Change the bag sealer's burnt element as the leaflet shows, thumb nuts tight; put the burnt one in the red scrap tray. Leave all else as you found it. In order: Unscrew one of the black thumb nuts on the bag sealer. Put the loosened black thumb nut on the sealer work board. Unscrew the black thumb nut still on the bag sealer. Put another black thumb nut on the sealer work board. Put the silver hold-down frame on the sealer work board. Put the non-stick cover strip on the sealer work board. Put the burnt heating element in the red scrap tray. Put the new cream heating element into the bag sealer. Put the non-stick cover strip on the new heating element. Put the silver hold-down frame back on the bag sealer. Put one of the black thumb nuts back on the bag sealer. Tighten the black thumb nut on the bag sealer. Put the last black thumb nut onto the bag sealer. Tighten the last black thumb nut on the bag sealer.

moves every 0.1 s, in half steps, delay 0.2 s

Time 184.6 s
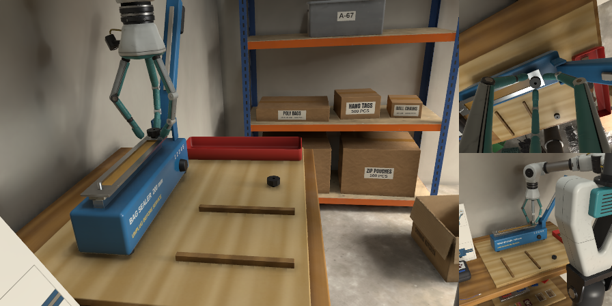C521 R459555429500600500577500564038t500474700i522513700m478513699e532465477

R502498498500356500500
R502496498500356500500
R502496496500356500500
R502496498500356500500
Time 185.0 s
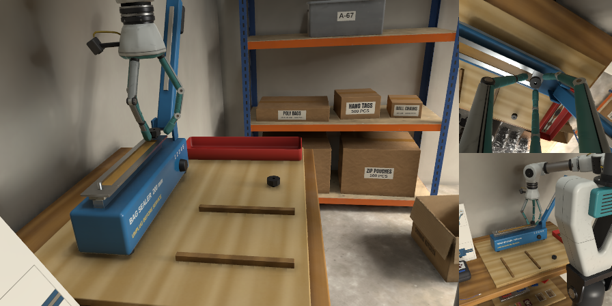C521 R459555429500600500514500599038t500474700i522513700m478513699e532466478

R502498498500356500500
R502498498500356500500e500504500
R502498496500356500500
R500498496500356500500
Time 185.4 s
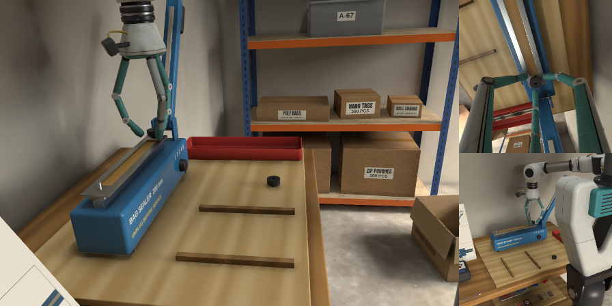C521 R459555429500600500436500577038t500474700i522513700m478513699e532467478

R502498496500356500500
R500498498500364500500
R502496498500402500500
hold
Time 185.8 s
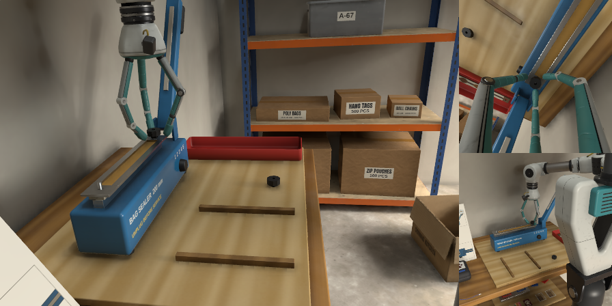C521 R459555429500600500400500494038t500474700i522513700m478513699e532468478

R502498498502482500500
hold
hold
R502496498500500500500
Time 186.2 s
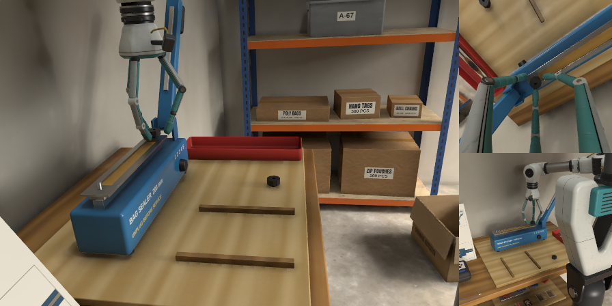C521 R459555429500600500404500471038t500474700i522513700m478513699e532468478

hold
hold
Rt500506500i495497500m504498501
Rm504498501
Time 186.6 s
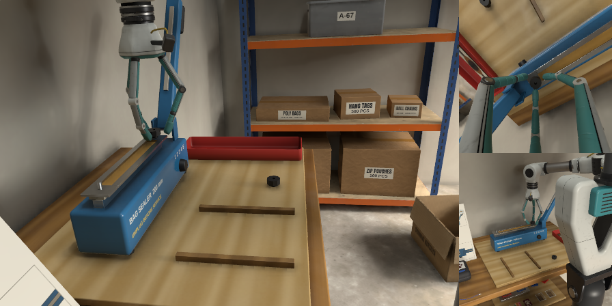C521 R459555429500600500404500471038t500474700i522513700m478513699e532468478

Rt500506500i495497500m504497500
Rt500506499i493496498m507496498
Rt500518494i478487491m522487491
Rt500501500i499499500m502499500
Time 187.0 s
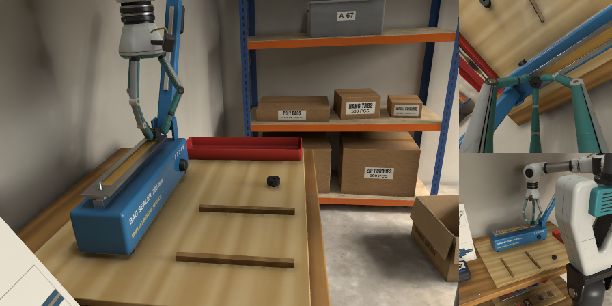C521 R459555429500600500404500471026t500481700i517510700m482510700e532468478

R500496496500524500500
R500496496500570500500
R502496496500610500500e500496500
R502496498500634502500i498500500
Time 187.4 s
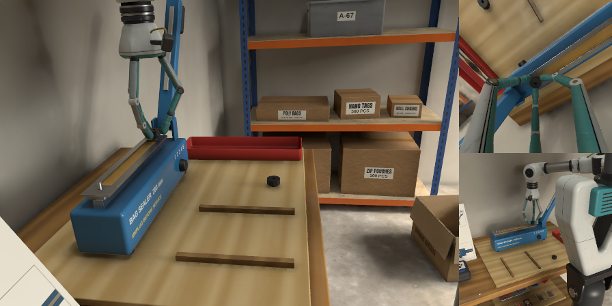C521 R459555429500600500401500484024t500482700i517508700m484509700e532468478

R502496498500642502500
R502496498500644500500i497500499
R502498498500644500500
R500498498500644500500t500502499m502498499e496494496
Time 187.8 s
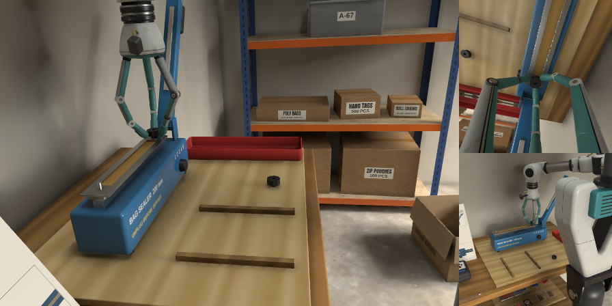C521 R459555429500600500419500559024t500482700i516509700m484510700e532467478

R502498498500644500500
R502498498500644500500i497500499m502497499
R502498496500644500500
R502498498500644500500t500502499i496500499
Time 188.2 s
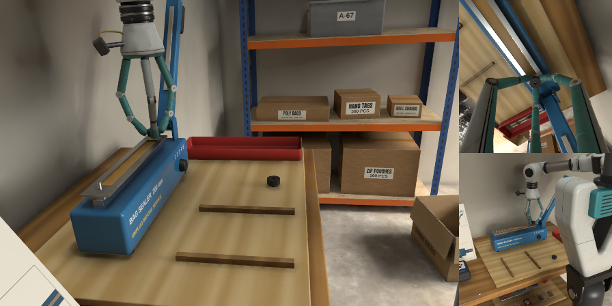C521 R459555429500600500490500600024t500482700i516509700m484510700e532465478

R502498498500644500500t500503499
R502498498500644500500m503497499
R502498498500644500500i496498499e498490500
R502498498502644500500t500508498i490493497m510494497
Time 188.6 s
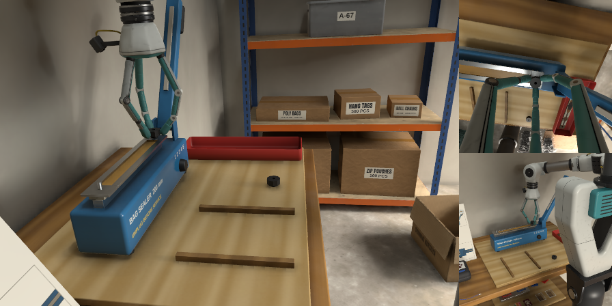C521 R459555429500600500559500581023t500482699i515510700m484509700e532465478

R502498496502644500500t500513495i483489493m517490493
R502498496500644500500t500515495i481489492m519489492
R502498498500644500500t500513496i483491494m515490494
R502498498500646500500t500514496i481489493m516488494
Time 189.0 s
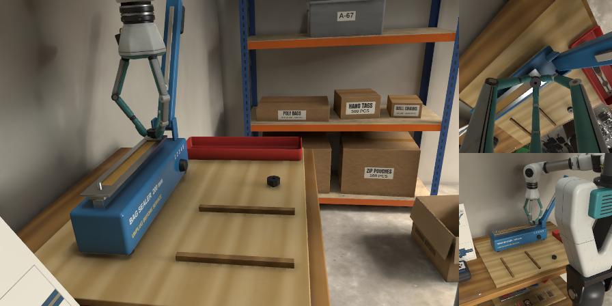C521 R459555429500600500600500499021t500483699i515509699m487509699e532463477

R502498498500646500500i481489492m517488493
R502498498500644500500m517489493
R502498498500644500500t500513496i483489493m516490494
R502498498500644500500e498488496
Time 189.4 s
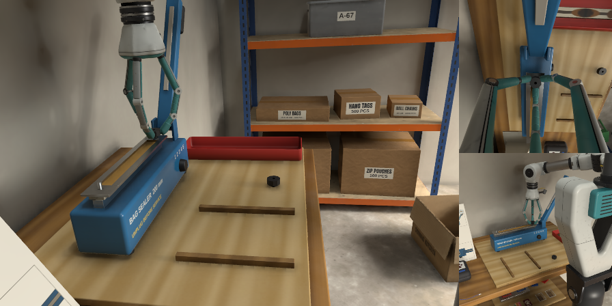C521 R459555429500600500566500425021t500483699i514509699m486508699e532462477

R502498498500644500500
R502496498500644500500
R502498496500644500500
R502498496500644500500
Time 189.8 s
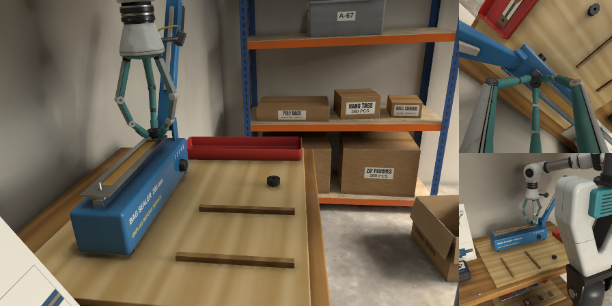C521 R459555429500600500499500400021t500483699i514509699m486509699e532461477

R502498496500620500500
R502498498500574500500
hold
hold
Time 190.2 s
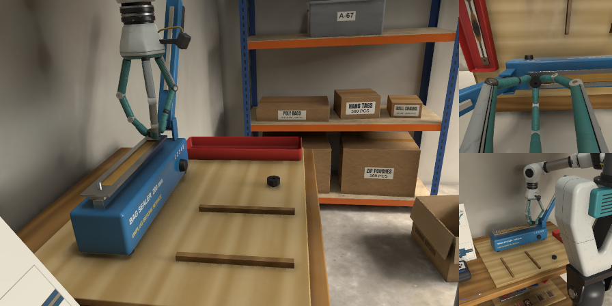C521 R459555429500600500429500429021t500483699i514509699m486508699e531459476

R502496496500502500500
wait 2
Rt500510497i488492495m512492495
Rt500503499i496497499m504497499
Rt500499500i501500500m499500500
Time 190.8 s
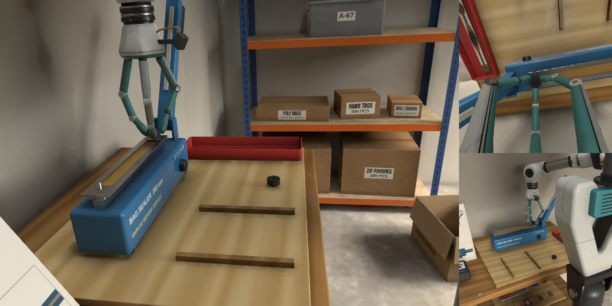C521 R459555429500600500424500435022t500482699i515509699m485509699e531459476

Rt500499500i501501500m499501500
R502498498t500499500i502501500m499501500
Rt500498500i502501500m499501500
Rt500495500i505503500m495503500
Rt500495500m495503500
Ri504502500m496502500
hold
R502498498500492500500i501500500
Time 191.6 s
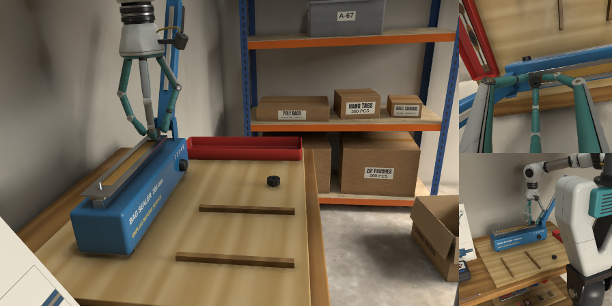C521 R459555429500600500424500435035t500476699i520512699m480512700e531459476

R502498496500454500500
R502498496500410500500
R502498498502374500500
R502498498502360500500
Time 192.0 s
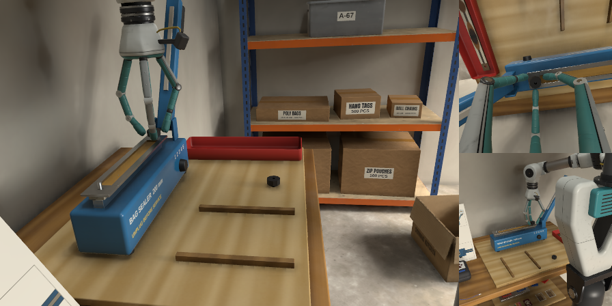C521 R459555429500600500429500430038t500475699i522513700m478513700e531459476

R502498498502356500500
R502498496500356500500
R500496498500356500500e500506500
R502496498500356500500
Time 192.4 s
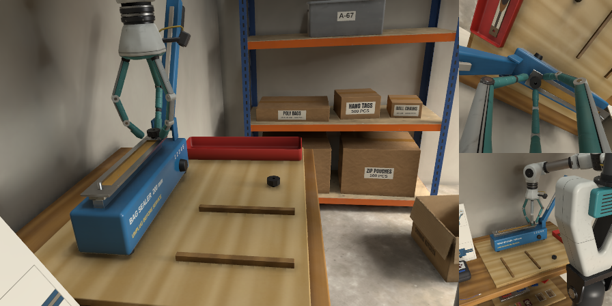C521 R459555429500600500497500400038t500475699i522513700m478513700e532461477

R502496498500356500500
R502498496500356500500
R502498498500356500500
R502498498500356500500
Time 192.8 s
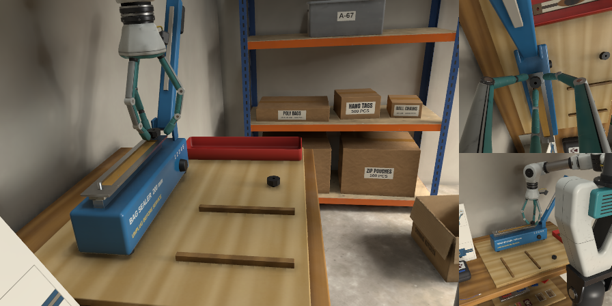C521 R459555429500600500579500439038t500475699i522513700m478513700e532463477

R502498498500356502500
R502498498500356502500
R502496496500356502500
R502498498502356500500e498502498
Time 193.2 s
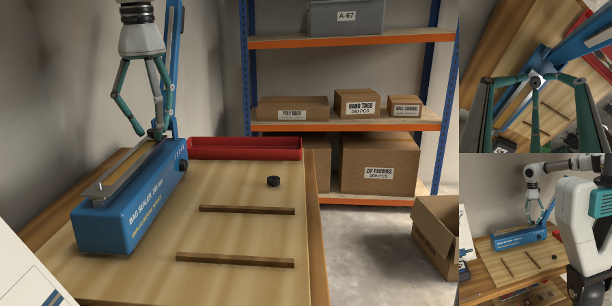C521 R459555429500600500600500507038t500475699i522513700m478513700e532464477

R500498496502356500500
R500498498502356500500
R502498496500356500500
R502498498500356500500
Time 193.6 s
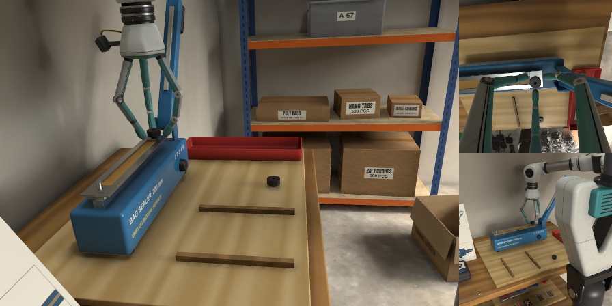C521 R459555429500600500561500579038t500475699i522513700m478513700e532465477

R502496498500356500500
R502496498500356500500
R502496498500356500500
R502498498500356500500
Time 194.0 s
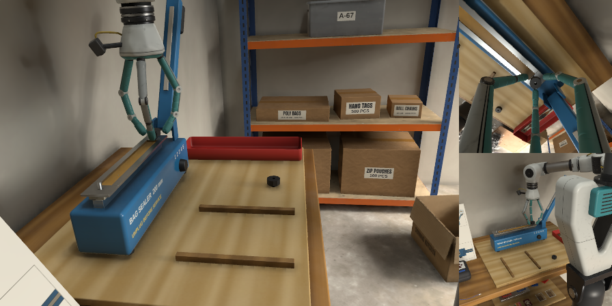C521 R459555429500600500482500598038t500475699i522513700m478513700e532466478

R502498498500356500500
R502498496500356500500e500502500
R502498496502356500500
R502498496502364500500
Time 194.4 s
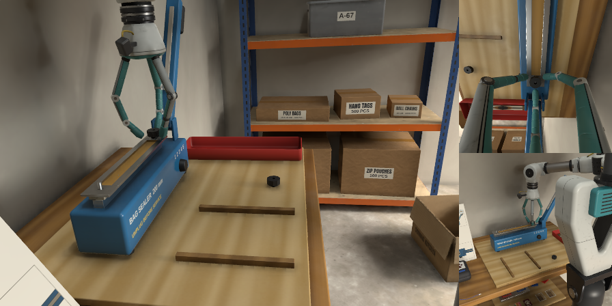C521 R459555429500600500410500543038t500475699i522513700m478513700e532468478

R502496496500404500500
R502496498500448500500
hold
hold
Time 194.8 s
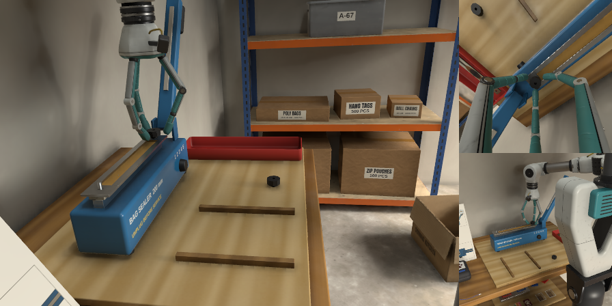C521 R459555429500600500403500474038t500475699i522513700m478513700e532467478

hold
hold
Rt500504501i496497500m504497500
hold
Rt500504500i496497500m504498500
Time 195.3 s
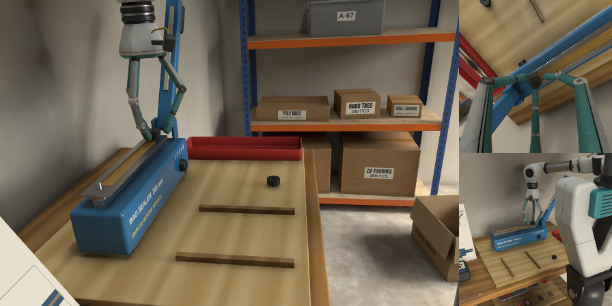C521 R459555429500600500404500470038t500475699i522513700m478513700e532467478

hold
Rt500514495i484491494m516491494
Rt500502500i498499500m502499500
Rt500507498i488494496m511494496
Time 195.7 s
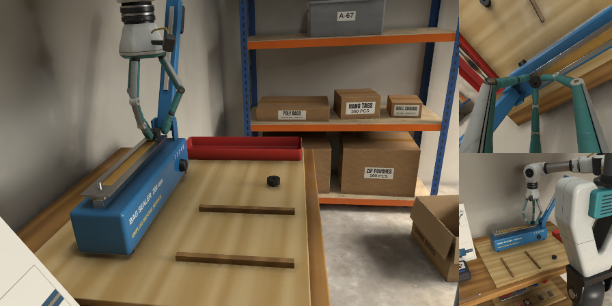C521 R459555429500600500404500470026t500480699i517509699m483510699e532467478

Rt500520493i472485488m527484488
Rt500531486i459477478m541477478
Rt500528488i463480480m537479480
R500498496500526500500t500525490i465482482m535481482
R500498496500570500500t500523491i466482483m534482483
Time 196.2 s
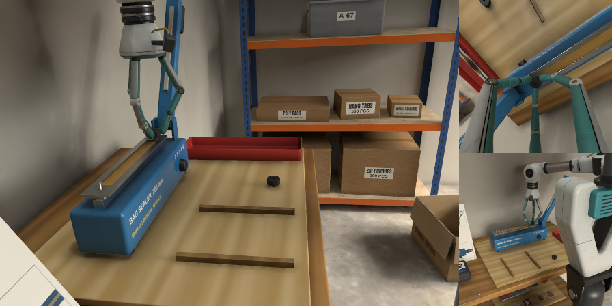C521 R459555429500600500404500470019t500485697i515507699m486508699e532468478

R500498496500610500500i465482483m534481483
R500498496500634500500t500524491i465483483
R500498498500642500500
R500498498500644500500e498496498
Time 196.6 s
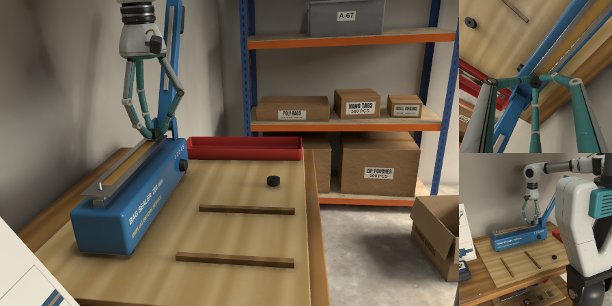C521 R459555429500600500401500511019t500485697i515507699m486508698e532468478

R500498498500644500500
R500498498500644500500
R500498498500644500500
R500498498500644500500
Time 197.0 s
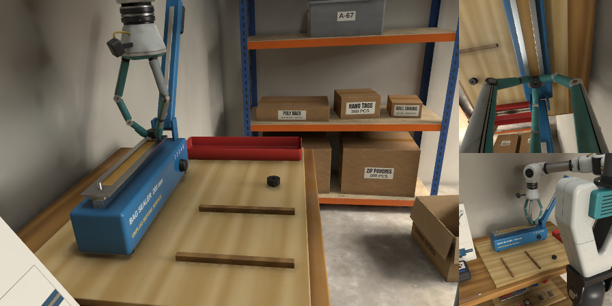C521 R459555429500600500441500581019t500485697i515507699m486508699e532467478

R500498498500646500500
R502498498500646500500t500523491i464484483m535482483e498490498
R502498498500644500500
R502498498500644500500
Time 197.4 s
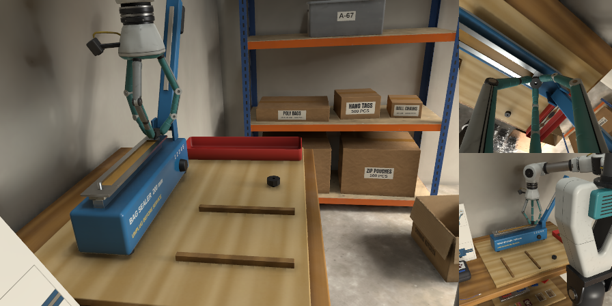C521 R459555429500600500532500595019t500485697i515508699m486508699e532466477

R502498498500644500500
R502498498500644500500
R502498498500644500500
R502498498502644500500
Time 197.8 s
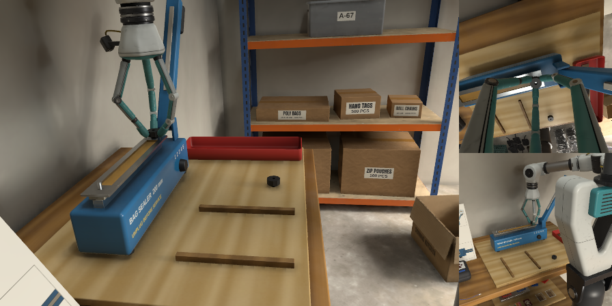C521 R459555429500600500592500540019t500485697i515508699m486508699e532464477

R502498496502644500500
R502498496500644500500
R502498496500644502500
R502498496500644502500
